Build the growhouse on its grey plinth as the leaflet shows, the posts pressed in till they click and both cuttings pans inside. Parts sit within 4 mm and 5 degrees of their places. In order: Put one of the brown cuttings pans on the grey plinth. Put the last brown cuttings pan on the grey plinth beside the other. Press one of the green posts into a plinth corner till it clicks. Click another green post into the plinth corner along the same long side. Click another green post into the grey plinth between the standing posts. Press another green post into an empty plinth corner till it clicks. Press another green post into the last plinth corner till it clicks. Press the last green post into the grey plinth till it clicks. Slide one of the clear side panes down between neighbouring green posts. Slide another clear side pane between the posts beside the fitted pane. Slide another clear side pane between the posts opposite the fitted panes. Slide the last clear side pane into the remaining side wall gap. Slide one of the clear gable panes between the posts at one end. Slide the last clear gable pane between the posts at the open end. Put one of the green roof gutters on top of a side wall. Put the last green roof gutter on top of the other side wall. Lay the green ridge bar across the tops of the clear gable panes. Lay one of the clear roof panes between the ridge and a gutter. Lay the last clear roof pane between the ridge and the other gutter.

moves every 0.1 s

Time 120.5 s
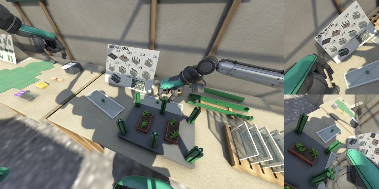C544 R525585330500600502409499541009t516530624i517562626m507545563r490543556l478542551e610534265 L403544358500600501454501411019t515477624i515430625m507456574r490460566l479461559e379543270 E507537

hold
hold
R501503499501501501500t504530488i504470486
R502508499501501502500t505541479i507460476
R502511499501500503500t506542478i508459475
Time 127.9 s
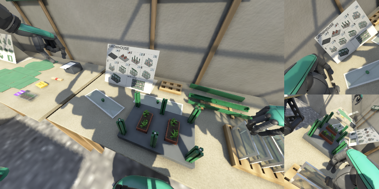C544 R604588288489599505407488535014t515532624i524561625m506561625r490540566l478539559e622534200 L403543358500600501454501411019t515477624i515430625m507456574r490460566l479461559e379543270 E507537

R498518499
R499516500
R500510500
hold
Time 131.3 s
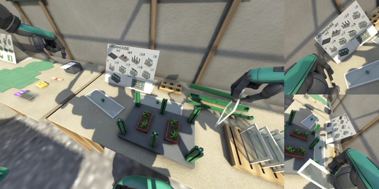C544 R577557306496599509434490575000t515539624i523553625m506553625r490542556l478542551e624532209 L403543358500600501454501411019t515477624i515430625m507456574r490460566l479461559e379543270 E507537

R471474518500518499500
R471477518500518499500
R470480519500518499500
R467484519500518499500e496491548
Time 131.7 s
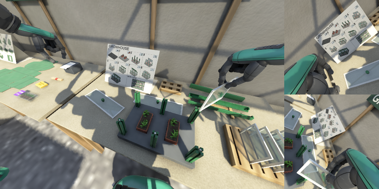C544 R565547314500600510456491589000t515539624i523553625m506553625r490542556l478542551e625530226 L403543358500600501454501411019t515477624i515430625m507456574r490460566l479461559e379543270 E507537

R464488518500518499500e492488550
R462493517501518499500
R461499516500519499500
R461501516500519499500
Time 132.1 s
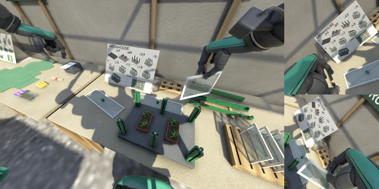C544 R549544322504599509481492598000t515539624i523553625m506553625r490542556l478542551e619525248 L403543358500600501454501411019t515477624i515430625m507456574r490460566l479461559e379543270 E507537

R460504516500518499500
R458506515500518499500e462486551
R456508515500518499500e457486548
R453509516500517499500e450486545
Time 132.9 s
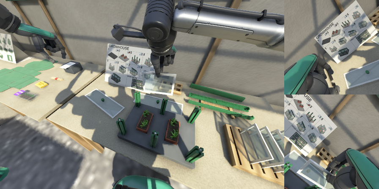C544 R512552336511599503530493595000t515539624i523553625m506553625r490542556l478542551e581515285 L403543358500600500454501411019t515477624i515430625m507456574r490460566l479461559e379543270 E507537

R478507506500505500500i498491497m499491495r500501500e476491507
R490504502
R497501501
hold
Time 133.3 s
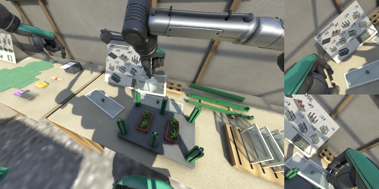C544 R506554338511599503535493594000t515539624i524553626m506552625r490543556l478542551e574513287 L403543358500600501454501411019t515477624i515430625m507456574r490460566l479461559e379543270 E507537

hold
R501501500503501501500
R501504501504502501500
R501507501503501501500
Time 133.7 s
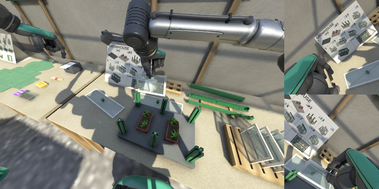C544 R507555338510599506536491593000t515539624i524553626m506552625r490543556l478542551e575514287 L403543358500600501454501411019t515477624i515430625m507456574r490460566l479461559e379543270 E507537

R501510500
R501510500
R500509500
R499507500
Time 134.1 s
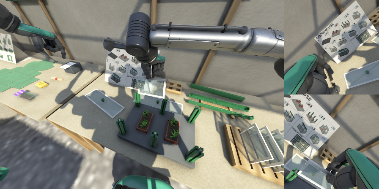C544 R507559338509599507536490593000t515539624i524553626m506552625r490543556l478542551e575516287 L403543358500600501454501411019t515477624i515430625m507456574r490460566l479461559e379543270 E507537

R499506500500500501500
R500506499501500502500
R503506498501500503500
R505506498502500504500
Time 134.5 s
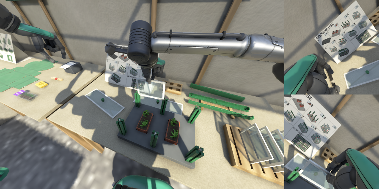C544 R507562338507599508536490593000t515539624i524553626m506552625r490543556l478542551e577518287 L403543358500600501454501411019t515477624i515430625m507456574r490460566l479461559e379543270 E507537

R505505498502500505500
R504503498
hold
hold
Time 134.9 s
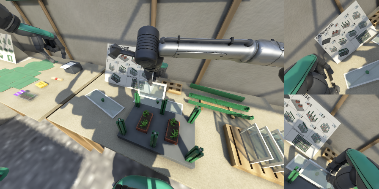C544 R508563338503599510537490592000t515539624i524553626m506552625r490543556l478542551e580519286 L403543358500600501454501411019t515477624i515430625m507456574r490460566l479461559e379543270 E507537

hold
R500505500
R501512499500500501500
R501518499
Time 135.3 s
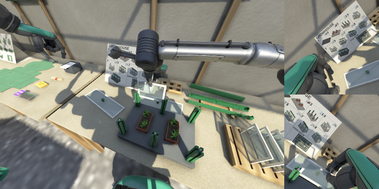C544 R508566337502600510537490592000t515539624i524553626m506552625r490543556l478542551e581521287 L403543358500600501454501411019t515477624i515430625m507456574r490460566l479461559e379543270 E507537

R501520500e503506500
R501523500
R500523500
R500524499
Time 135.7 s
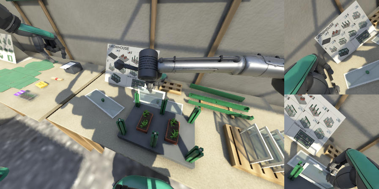C544 R509576338502600510537490592000t515539624i524553626m506552625r490543556l478542551e581525287 L403543358500600501454501411019t515477624i515430625m507456574r490460566l479461559e379543270 E507537

R500523500
R500522500
R500518500t501518493
R500512499
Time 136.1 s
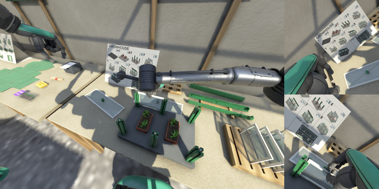C544 R508585338502600510537490592000t514539624i524552626m506552625r490543556l478542551e581529288 L403543358500600501454501411019t515477624i515430625m507456574r490460566l479461559e379543270 E507537

R500508499e500500500
hold
R500500500
hold
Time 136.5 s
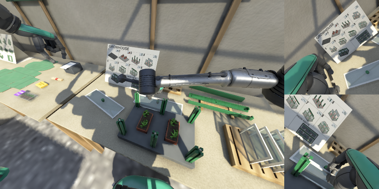C544 R508587338502600510537490592000t514539624i524552626m506552625r490543556l478542551e580529288 L403543358500600501454501411019t515477624i515430625m507456574r490460566l479461559e379543270 E507537

hold
E493500
E474500
E454500
E448500
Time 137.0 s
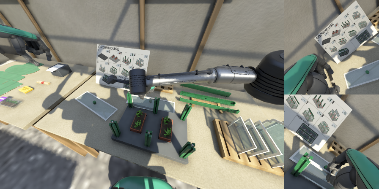C544 R496587338501600510526490596000t514539624i524552626m506552625r490543556l478542551e573529297 L389543347500600501464501407019t515477624i515430625m507456574r490460566l479461559e375543256 E500537

E462500
hold
hold
hold
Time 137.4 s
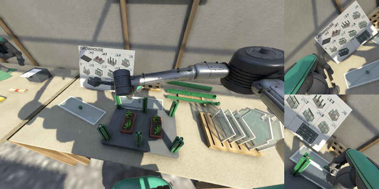C544 R485587337500600510516490598000t514539624i524552626m506552625r490543556l478542551e566530304 L378543335500600501474501404019t515477624i515430625m507456574r490460566l479461559e373543244 E494537

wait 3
Rt501513496i499494498m500494497
Rt500504499i500498499m500498499
Rt500499500i500501500m500501500
Rt500499500i499502500m500501500
Rt500498500i499502500m500502500
Rt500498500i500502500m500502500
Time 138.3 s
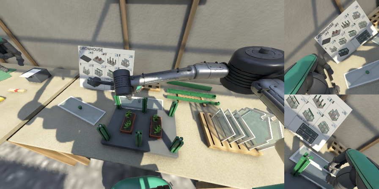C544 R485587337500600510516490598003t514536624i523555626m506554625r490543556l478542551e566530304 L378544335500600501474501404019t515477624i515430625m507456574r490460566l479461559e373543244 E494537

Rt500494500i500507500m500507500r500499502l500499501
R500500500t501496500l500498504
Rt501498500r500498506l500499503
Rr500499504l501499505
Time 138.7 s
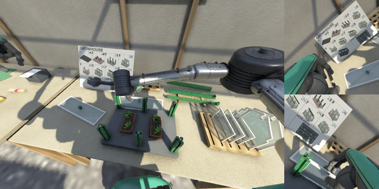C544 R485588337500600510516490598014t515532624i523561626m506561625r490541559l478540554e566530304 L378543335500600501474501404019t515477624i515430625m507456574r490460566l479461559e373543244 E494537

R500498500
R500490500r500500502l500500503
R504481500500498500500r500500502l500500502
R517476500500494500500r500500502
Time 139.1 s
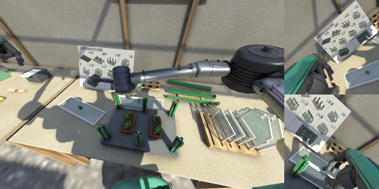C544 R486584338500600510515490598014t515532624i523561626m506561625r490541563l478540558e567528304 L378544335500600501474501404019t515477624i515430625m507456574r490460566l479461559e373543244 E494537

R532474500500490500500r500500502l501500501
R543474500501487500500r500500502l501500501e556488479
R548476499500484500500e560492471
R548479499500482500500r500499501l500499501e560498464
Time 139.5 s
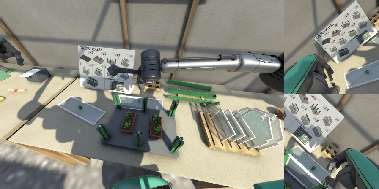C544 R502573337498599510497490599014t515532624i523562626m506561625r490541565l479540559e589524295 L378543335500600501474501404019t515477624i515430625m507456574r490460566l479461559e373543244 E494537

R547481498500482500500e557500458
R546485497500482500500
R545489496500481499500
R544494494500481499500
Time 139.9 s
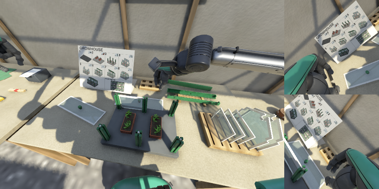C544 R522566336495599510470489595014t515532624i523562626m506561625r490540566l478539560e611526276 L378543335500600501474501404019t515477624i515430625m507456574r490460566l479461559e373543244 E494537

R544498493500482500500
R543502492500482500500
R541505490500481499500
R540508489500481499500
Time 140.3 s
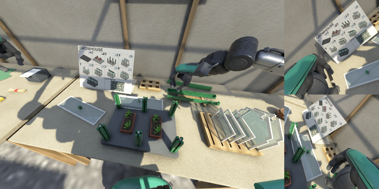C544 R540567332493599509446489583014t515532624i523562626m506561625r490540566l478539560e622531255 L378543335500600501474501404019t515477624i515430625m507456574r490460566l479461559e373543244 E494537

R539510488500481500500
R539511487500481500500
R539513486500481500500
R539513485500481500500
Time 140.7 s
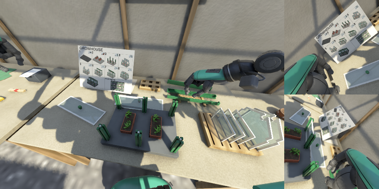C544 R556572326491599507425489565014t515532624i523562626m506561625r490540566l478539560e626534239 L378543335500600501474501404019t515477624i515430625m507456574r490460566l479461559e373543244 E494537

R539513484500481500500
R540514483500481499500e501506481
R542515483500481499500e501506484
R544515482500481500500e500505486
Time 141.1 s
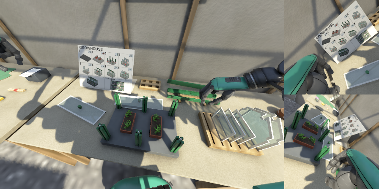C544 R573577318489599505410488543014t515532624i523562626m506561625r490540566l478539560e626536230 L378543335500600501474501404019t515477624i515430625m507456574r490460566l479461559e373543244 E494537

R546515481500482500500e500503489
R546516480500483499500e500503492
R542516482500485499500e500502495
R531514486499490499500e501502497
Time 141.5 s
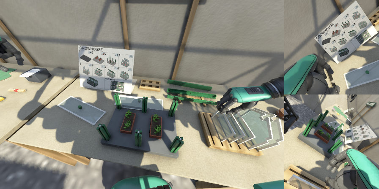C544 R592584310488599503403488520014t515532624i523562626m506561625r490540566l478539560e626537225 L378543335500600501474501404019t515477624i515430625m507456574r490460566l479461559e373543244 E494537

R520510491499494499500
R510505496
hold
hold
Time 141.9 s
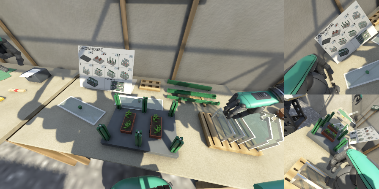C544 R598587308488599502402488515014t515532624i523562626m506561625r490540566l478539560e625538225 L378543335500600501474501404019t515477624i515430625m507456574r490460566l479461559e373543244 E494537

R500501500
R499507499
R499514499
R499517499
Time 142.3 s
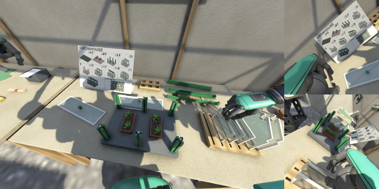C544 R597590307489599501402489515014t515532624i523562626m506561625r490540566l478539560e626538225 L378543335500600501474501404019t515477624i515430625m507456574r490460566l479461559e373543244 E494537

R499515500
R500509500
R500503500
hold
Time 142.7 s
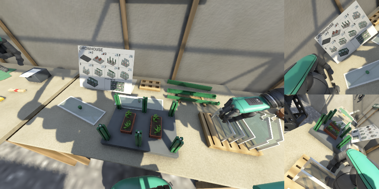C544 R597594307489599501402489515014t515532624i523562626m506561625r490540566l478539560e626538225 L378543335500600501474501404019t515477624i515430625m507456574r490460566l479461559e373543244 E494537

Rt500502501i500496500m500497500
Rt500504500i500494500m500495500
Rt500505500i500493500m500495500
Rt500506500i500493500m500495500
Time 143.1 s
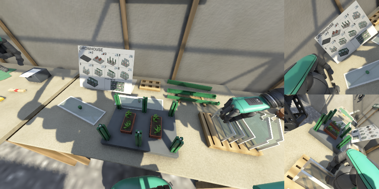C544 R597594307489599501402489515005t515536624i524555626m506556626r490540566l478539560e626538225 L378543335500600501474501404019t515477624i515430625m507456574r490460566l479461559e373543244 E494537

Rt500505500i500494499m500495500
Rt500503500i500497499m500495500
Rt501507497i499494498m500497498l501500499
Rt502515494i498491497m499495497r500500497l501500498
Rt502521491i497489495m499493495l501500497
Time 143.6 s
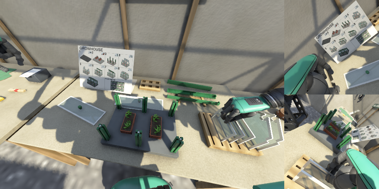C544 R597594307489599501402489515000t515538624i524553626m506553625r490540565l479539559e626538225 L378543335500600501474501404019t515477624i515430625m507456574r490460566l479461559e373543244 E494537

Rr500500497
Rt502520492i497488495m500492496r500500497l501500497
Rr500500497
Rr500500497l500501498
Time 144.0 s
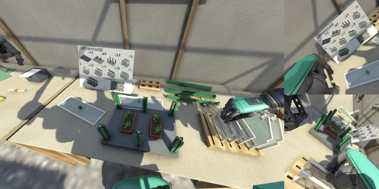C544 R597594307489599501402489515000t515539624i525553626m507553625r490540561l479539555e626538225 L378543335500600501474501404019t515477624i515430625m507456574r490460566l479461559e373543244 E494537

R500498500r500501497l500500498
R501491500
R500482500r500501498l500501498
R496475502500502499500
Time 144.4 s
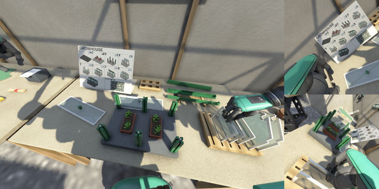C544 R597591307489599501402489515000t516539624i525552626m507553625r490540558l479539553e625537225 L378543335500600501474501404019t515477624i515430625m507456574r490460566l479461559e373543244 E494537

R491471505500504499500
R482468509500510500500r500501499l500501499
R473466513501515500500
R471468514501517499500
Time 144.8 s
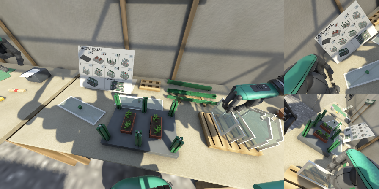C544 R590578311490599503405489528000t515539624i525552626m507553625r490541557l478541552e625537224 L378543335500600501474501404019t515477624i515430625m507456574r490460566l479461559e373543244 E494537

R472470513501518499500r499501499l500501499
R473473512501519500500
R474474511501519500500e501501502
R475476510501518499500e501501506
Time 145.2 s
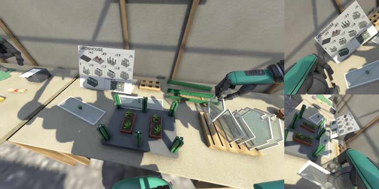C544 R579566317493600507416490553000t515539624i525552626m507553625r490542556l478542551e626536225 L378543335500600501474501404019t515477624i515430625m507456574r490460566l479461559e373543244 E494537

R475476510501518499500
R475477510501519500500
R475478509501519500500
R475479509500518499500
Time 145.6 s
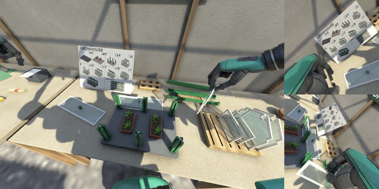C544 R568556322496599510433490573000t515539624i525552626m507553625r490542556l478542551e626535231 L378543335500600501474501404019t515477624i515430625m507456574r490460566l479461559e373543244 E494537

R474481509500518499500
R473482509500519499500t503520492r500501500
R471483508500519499500
R469486507501519499500
